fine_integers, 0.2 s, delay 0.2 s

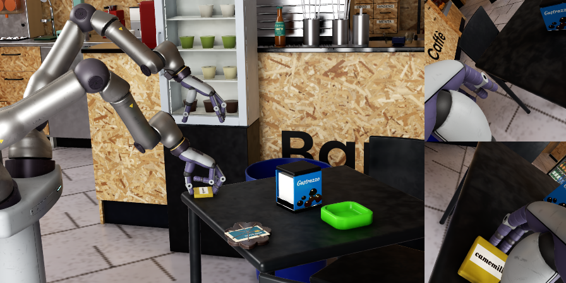R 595 104 758, 0 1 -100, 99 17 0, 56, tips 16 15 137, 26 87 137, 5 87 138, -11 29 83. L 582 304 942, 0 0 -100, -100 0 0, 106, tips 17 12 136, 28 -115 137, 6 -116 138, -18 -116 134. Camera 844 -1877 1434, -10 96 -25, 99 10 -4
59546,10386,75772,-20185,-23948,-117,5595,1642,1457,13660,2576,8708,13749,550,8695,13766,-1085,2907,8310,58220,30416,94174,22207,-22213,0,10560,1654,1208,13575,2840,-11490,13726,550,-11557,13784,-1765,-11606,13377

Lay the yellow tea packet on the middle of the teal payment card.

62158,4979,79384,-22372,-22006,-143,4095,1650,2073,13604,2573,8341,13741,550,8382,13706,-1086,2746,7493,58209,30412,94184,22211,-22206,2,10560,1653,1207,13576,2840,-11490,13726,550,-11557,13784,-1765,-11606,13377
